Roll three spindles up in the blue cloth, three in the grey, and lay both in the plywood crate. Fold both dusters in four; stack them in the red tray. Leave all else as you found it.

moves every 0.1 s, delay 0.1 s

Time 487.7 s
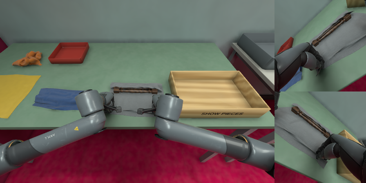C549 R522629331500600500505500600000t516540625i524553626m506552625r487548621e602597269 L468630335500600500495500400000t516459624i524451624m506451625r487453621e391595260 E500549

R501504502 L499504502
R500504503 L499504502
L499504503
R501504502
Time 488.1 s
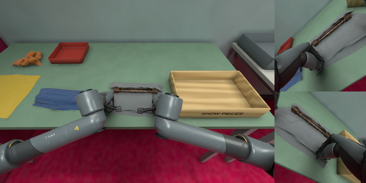C549 R522629332500600500505500600000t516540625i524553626m506552625r487548621e602597269 L468630335500600500495500400000t516459624i524451624m506451625r487453621e391595260 E500549

R501504502
R501504502 L500504502
R501504503
L499504502
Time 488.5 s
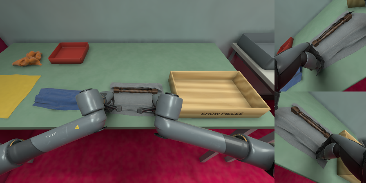C549 R522629332500600500505500600000t516540625i524553626m506552625r487548621e602597269 L468630336500600500495500400000t516459624i524451624m506451625r487453621e392595261 E500549

R501503502 L499504503
R501503502
R501504503 L499504502
L499504502
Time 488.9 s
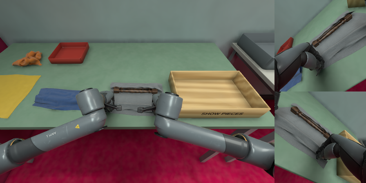C549 R522629333500600500505501600000t516540625i524553626m506552625r487548621e602597270 L468630336500600500495500400000t516459624i524451624m506451625r487453621e392595261 E500549

R500503503
L499504503
R501504502
hold
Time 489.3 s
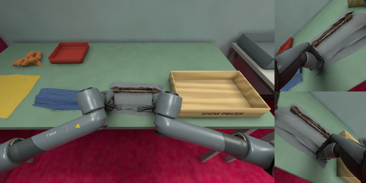C549 R522629333500600499505501600000t516540625i524553626m506552625r487548621e602597270 L468630337500600500495500400000t516459624i524451624m506451625r487453621e392595261 E500549

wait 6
R501502502 L499502502
R501501502 L500500502
R500497503 L500497502
R500493503 L501493502t502488496
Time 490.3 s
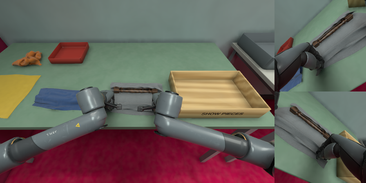C549 R522629333500600499505501600000t516540625i524553626m506552625r487548621e602597270 L468629337500600500495500400000t516458624i524450625m506452625r487453621e392595261 E500549

R500490504 L501489503
R500488504 L501488503
R500488505 L501488504
R500488506 L501487504
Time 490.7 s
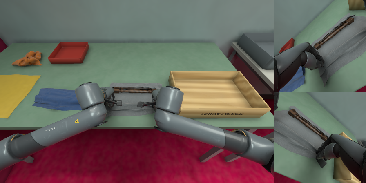C549 R522624335500600499505501600000t516540625i524553626m506552625r487548621e601596271 L469625338500600500495500400000t516458624i524449625m506452625r487453621e392594263 E500549

R500488506 L501487505
R501488506 L501488505t501500500i500499500m500497500r500496500
R501488507 L500489505499500500500
R501489507 L501489506m500498500
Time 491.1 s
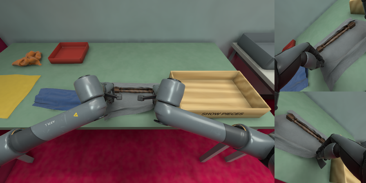C549 R522619338500600499506501600000t516540625i524553626m506552625r487548621e600595274 L469619340500600500495500400000t516458624i524448625m506450625r487451621e393593266 E500549

R501490508499499500500 L501489507499499500500t500499499i500502499
R501490509 L501490507t500498499
R501490509499499500500 L501490508499500500500t501497499
R501490509 L501490509499500500500t501496499i500502500m500501500
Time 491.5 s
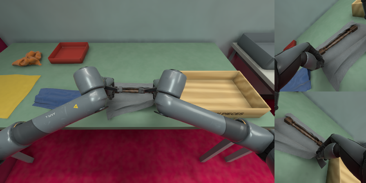C549 R523615341500600498504502600000t516540625i524553626m506552625r487548621e599593277 L469615343500600498496498400000t516459624i524448625m506449625r487449621e395592270 E500549

R500490509499500500500 L501490509499499500500
R501491510498500500500 L501491509499499500500t501497499
R501492510 L501492510498500500500t501498500i500502499m500500499
R501493511499499500500 L501493511498500500500
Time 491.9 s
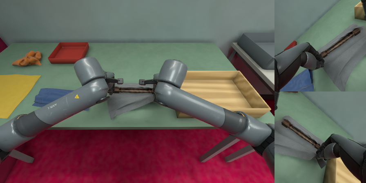C549 R523610346500600496504504600000t516540625i524553626m506552625r487548621e598592280 L470610347500600496496496400000t516458624i524448625m506449625r487449621e397591275 E500549

R501493512499499500500e498492509 L501493511t501498499
R501494512498500500500 L501494511499500500500t500498499
R501494512 L501495512498500500500
R501494512498500500500 L501494512498500500500t501497499i500502499m500501500
